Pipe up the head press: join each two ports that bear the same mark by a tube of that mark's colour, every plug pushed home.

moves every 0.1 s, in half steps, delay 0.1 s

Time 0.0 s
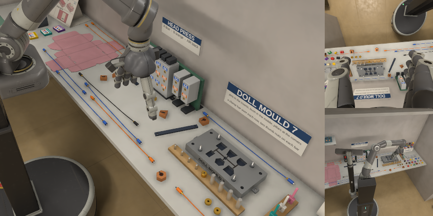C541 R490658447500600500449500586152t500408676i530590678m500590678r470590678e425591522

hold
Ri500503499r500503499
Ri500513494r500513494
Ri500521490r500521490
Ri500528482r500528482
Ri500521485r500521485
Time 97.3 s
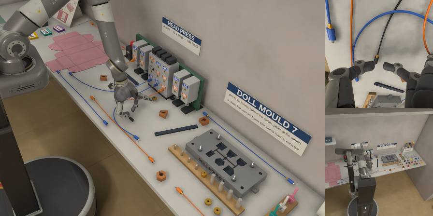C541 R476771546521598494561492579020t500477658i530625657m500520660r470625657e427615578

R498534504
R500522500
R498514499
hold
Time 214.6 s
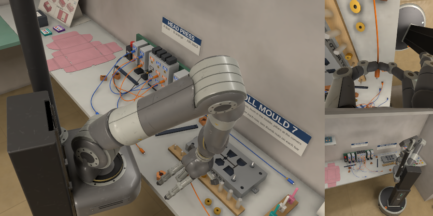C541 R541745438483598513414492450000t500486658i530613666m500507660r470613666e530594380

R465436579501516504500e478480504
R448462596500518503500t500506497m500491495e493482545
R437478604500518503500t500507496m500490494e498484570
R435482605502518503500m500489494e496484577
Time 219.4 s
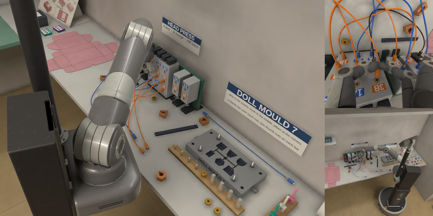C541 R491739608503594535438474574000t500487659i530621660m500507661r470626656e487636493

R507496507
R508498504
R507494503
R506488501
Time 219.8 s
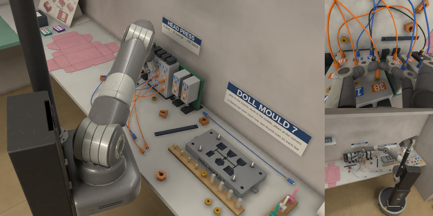C541 R491739609503594535438474574000t500487659i530621660m500507661r470626656e487637493

R504484499
R506482498
R509482499
R509480499i500506494
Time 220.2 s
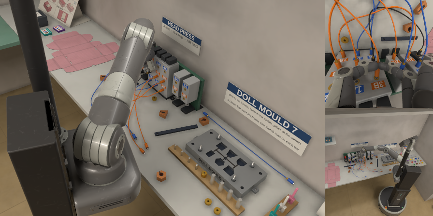C541 R491738608502594535438474574000t500487659i530621660m500507661r470626656e487635492

R510478500
R513478501
R515480504
R517486507
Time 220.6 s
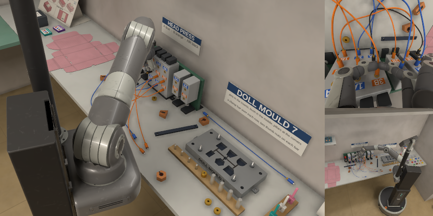C541 R491735607502594535438474574000t500487660i530622659m500507662r470626656e487634492

R520490510
R523490511
R524488513
R528488515
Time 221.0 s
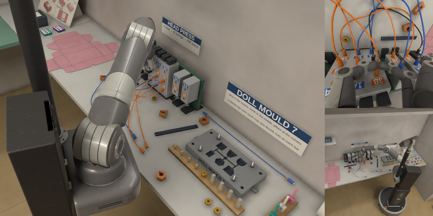C541 R491736608502594534438474574000t500487660i530622659m500507662r470626656e487635492

R530488515
R533488516
R537488513
hold
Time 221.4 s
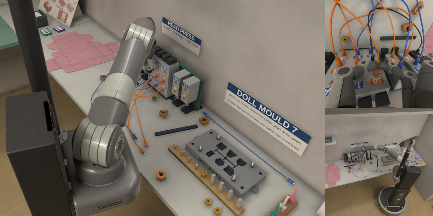C541 R491735609501594534438474574000t500486660i530622659m500507662r470626656e487636493

hold
R537488510
R539486509
hold
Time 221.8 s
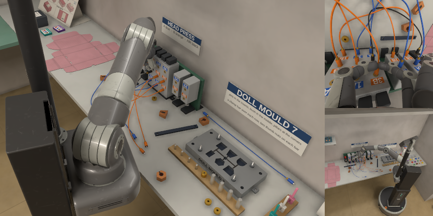C541 R492735608502594534438474574000t500486660i530622659m500508662r470626656e488636492

hold
R527490510
hold
hold
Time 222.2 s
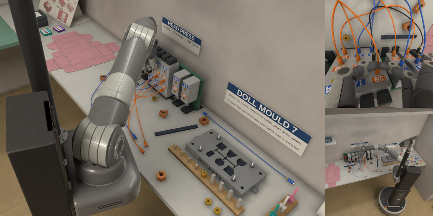C541 R493735608501594534438474574000t500486660i530622659m500508662r470626656e488636492

hold
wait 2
R515494504
R503496498
R502496496
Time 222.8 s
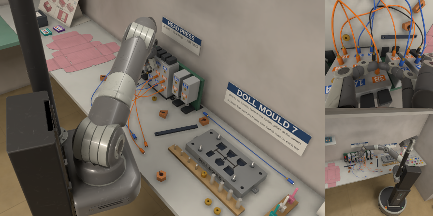C541 R493735608502594535438474574000t500486660i530622659m500508662r470626656e488634492

R502496496
R500496497
hold
hold
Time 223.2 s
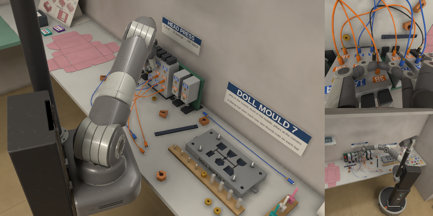C541 R493735608503594535438474574000t500486660i530622659m500508662r470626656e488634492

Rt500497497i500503498m500508497r500499501
Rt500489499m500516497
Rt500487498i500503497m500518496
Rt500490499i500501499m500512500
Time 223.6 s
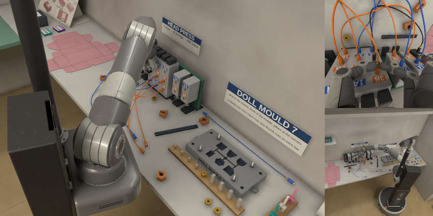C541 R493734608503593535438474574016t500480658i530624657m500519659r470625657e488633492

R502500499t500497499m500503501
Rm500498502
Rm500497501
Rt500501501
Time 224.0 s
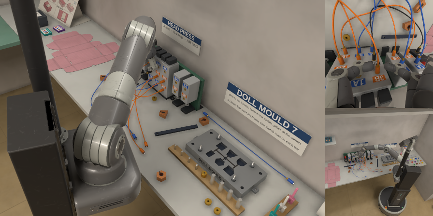C541 R493734608503593535438474574023t500476657i530625657m500522660r470625657e487633491

R499496498
R497488492
R491478484
R481474477
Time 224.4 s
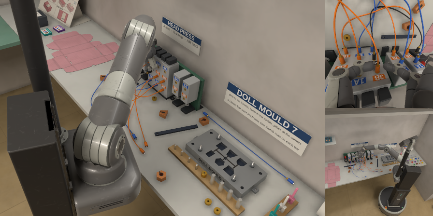C541 R492732606503593536438474574021t500477658i530625657m500521660r470625657e487630490

R471472467
R465474458500502500500
R464476447497508500500
R468480434497516500500
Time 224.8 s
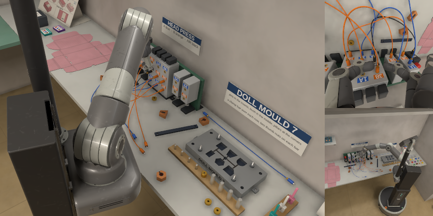C541 R485727597504593535440474576021t500477658i530625657m500521660r470625657e484617485

R478488427497524500500
R496498422494534499500
R509506420494540499500
R515510418494542499500
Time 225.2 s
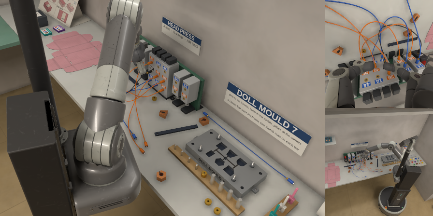C541 R483726581512594532460476588021t500477658i530625657m500521660r470625657e476604478

R515510415493544500500
R517510414493546500500
R520512414492546499500
R520512414493546500500
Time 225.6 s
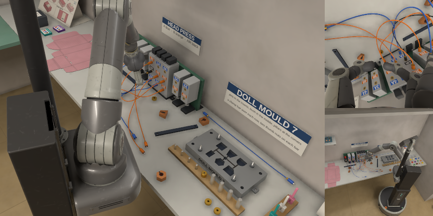C541 R487728561521595522492479598021t500477658i530625657m500521660r470625657e468597472

R519512413493546500500
R519512413493546500500
R518512416494546502500
R518512416494546502500
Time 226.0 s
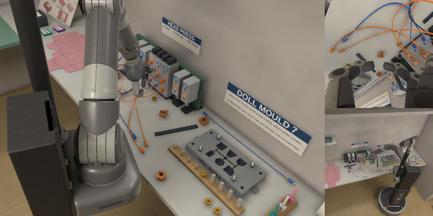C541 R492731542526596510527483595021t500477658i530625657m500521660r470625657e463593468

R520514414492546503500
R520514414493544505500
R519522417495542503500
R517536421495540503500
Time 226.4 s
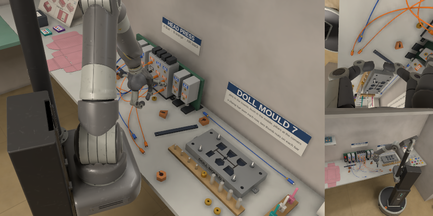C541 R496734523524597498558487581021t500477658i530625657m500521660r470625657e463590465

R513548432497536502500
R510558441497530502500
R506562454498522504500
R505562462500518503500
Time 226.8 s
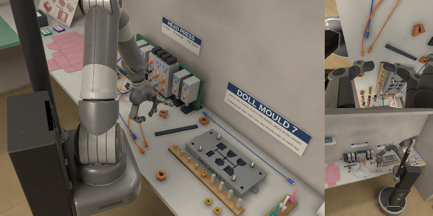C541 R498747510521597490575490565021t500477658i530625657m500521660r470625657e464594469

R502554472500514500500
R501544477500510500500
R500530486
R503512493500502500500
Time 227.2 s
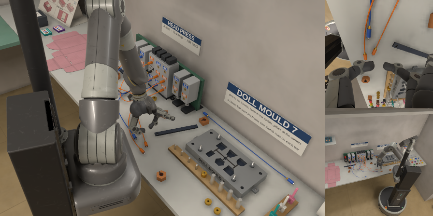C541 R498757505520597489580491559021t500477658i530625657m500521660r470625657e465600475

hold
hold
hold
R498534501500500503500
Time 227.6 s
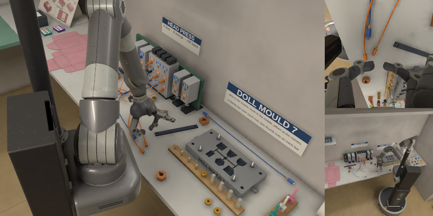C541 R498757504520597488581491558021t500477658i530625657m500521660r470625657e464600475

R497566502
R496574505
R495562506
R497546502
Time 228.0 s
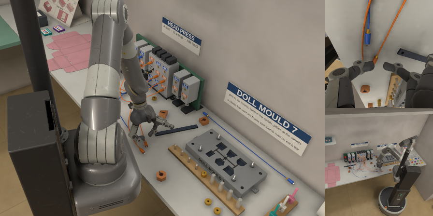C541 R497771505518597487581492558021t500477658i530625657m500521660r470625657e466611484

R498534501
R500522500
R499514498
hold
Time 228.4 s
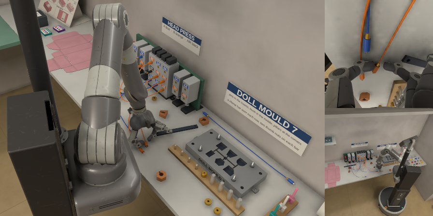C541 R497776505518598488581492558020t500477657i530625657m500521660r470625657e466616486

hold
hold
R501504502
Rt500503501m500495500
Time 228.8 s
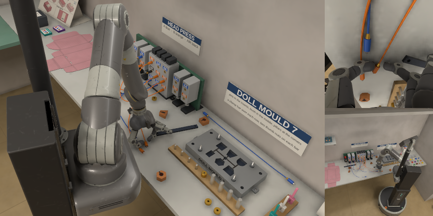C541 R497776505518598488581493558020t500478657i530625657m500521660r470625657e466616486

hold
Rm500495500
Rt500503501m500495500
Rt500503501m500495500
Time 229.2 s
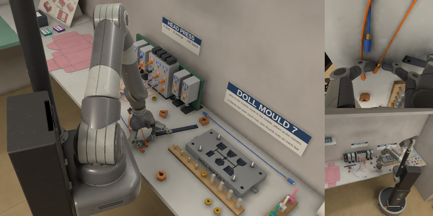C541 R497776505518598488581493558012t500480657i530625657m500516660r470625657e466616486

Rt500503501m500495500
Rt500503501m500495500
Rt500500501m500498500
Rt500507497i500497503m500487493r500498502
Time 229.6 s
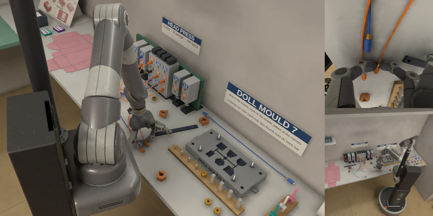C541 R497776505518598488581492558006t500482657i530625657m500512661r470625657e466615486

Rt500516491i500493506m500475482r500494505
Rt500522486i500493506m500467473r500491508
Rt500521487i500492506m500470476r500491507
Ri500492506m500472479r500492506
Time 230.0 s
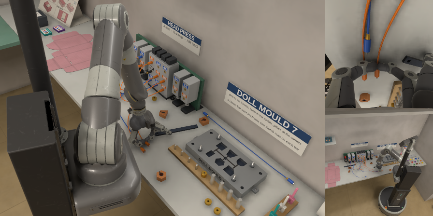C541 R497777506518598488581492558000t500485656i530618663m500506657r470617663e466616486

Rt500517490i500492506m500474481r500492506
Rt500515491i500492505m500476483r500492505
Rt500514493i500492505m500478486r500493504
Rt500512494m500481488r500497501
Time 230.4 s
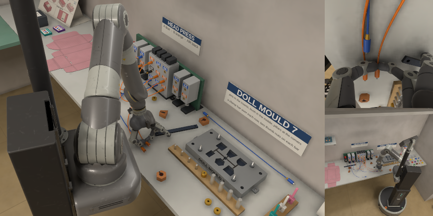C541 R497776506519598489581491558000t500486656i530613666m500506659r470607670e465616486

Rt500510495i500492505m500484491r500498501
Rt500508496i500494504m500487493r500500499
Rt500507497i500497502m500489494r500502499
R500494497497496500500i500498501m500488493r500504498
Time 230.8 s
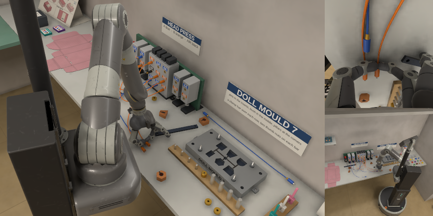C541 R497776506519598489581491558000t500486657i530612667m500507660r470606670e465616486

R500478497499494498500
R500458497500484497500t500509496i500499500m500486492r500502499
R501444494504470495500t500509495i500500501m500486491
R502438496509456491500t500510495i500496503m500485491r500497502
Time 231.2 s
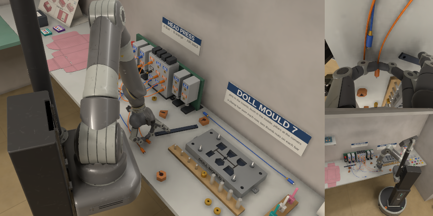C541 R498768505522597493572488568000t500486658i530610668m500507660r470610668e462608481

R503436500510448490500t500510494i500493504m500484490r500495503
R505438507512444489500t500511494i500496503m500483489
R507440510513442491500t500511493i500497502m500482488r500496502
R506444518514442492500t500512493i500498501r500497501
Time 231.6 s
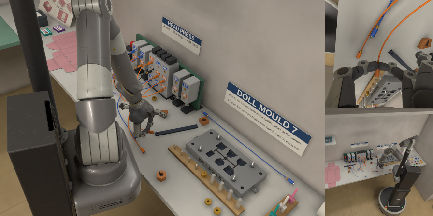C541 R499754507528595513537477590000t500486658i530606671m500507660r470606671e453597471

R508450529515442494500i500501499m500481488
R512462551515444497500i500502498m500480487r500501500
R516476577513448498500t500513492m500479486r500502499
R519492599514454500500
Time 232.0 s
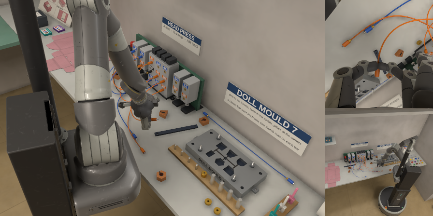C541 R501746519521592534495466594000t500486658i530606671m500507660r470605671e457592467

R519502612513460501500t500514491m500478485
R518506615511462502500
R520508614511464502500t500515491i500499501m500477484e593534527
R525512607511464505500t500516490m500476483r500499500e597542526
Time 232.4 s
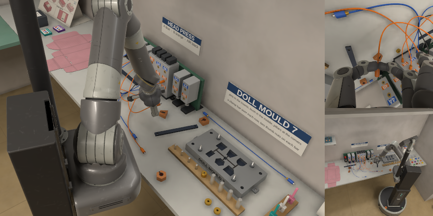C541 R505747544508588546468459585000t500486658i530606670m500507660r470605671e475598472

R531520598512464506500
R539528588512466506500t500516489i500498501m500475481r500499501e584562528
R546536568509470506500e567570531
R548538547508476504500t500517488i500498501m500473480r500498501
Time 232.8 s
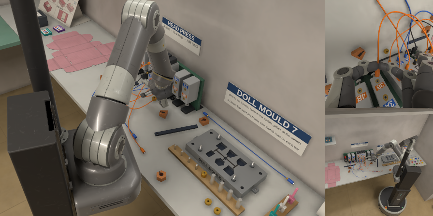C541 R512753563492585552449452571000t500487658i530604672m500507661r470605671e493611479

R543524533505486504500
R532508524t500518488i500498501m500472479r500497501
R517500513i500496502r500497502
Rt500515490i500493504m500477483r500494503
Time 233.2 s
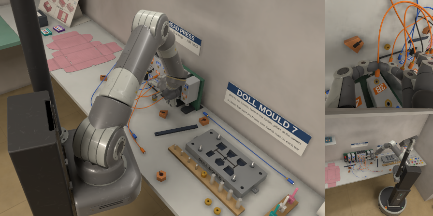C541 R519756568487584553445450567000t500487658i530602673m500507661r470601673e498618481

Rt500512493i500492504m500481488r500493504
Rm500482488r500494503
Ri500513493r500512494
Ri500521488r500521488
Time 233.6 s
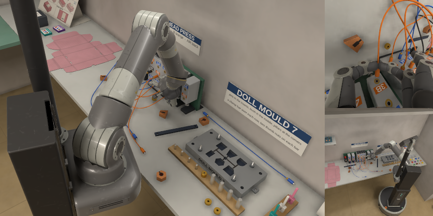C541 R519756568487584553445450567000t500486659i530597675m500507661r470597675e498618481

Ri500521487r500521487
Ri500518487r500519486
Ri500513489r500513489
hold
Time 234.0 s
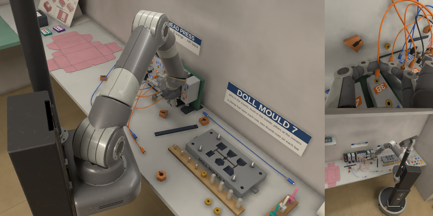C541 R519756568487584553445450567000t500486659i530622660m500507661r470623659e498618481

hold
Rr500503497
hold
hold
R509500506500498497500
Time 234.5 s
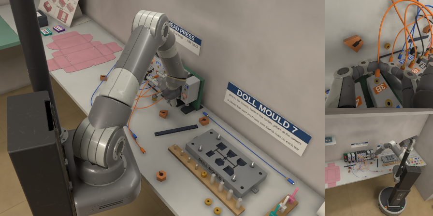C541 R519756568488584553445450567000t500486659i530626656m500507661r470623658e498618481

R515500511502498496500
R515500511500498497500
R510500507
R506500505
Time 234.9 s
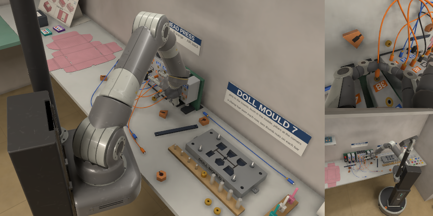C541 R522756570488584553443450566000t500486659i530626656m500507661r470623658e498619482

R508498504
R507494503
R507490500
R508488497
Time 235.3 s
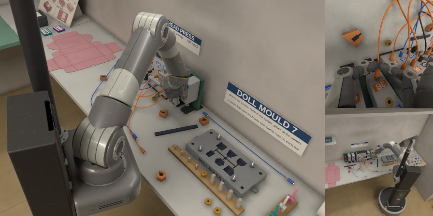C541 R522755570488584553443450566000t500486659i530626656m500507661r470623658e498619482

R509486496
R510486497
R512484496
R512484496
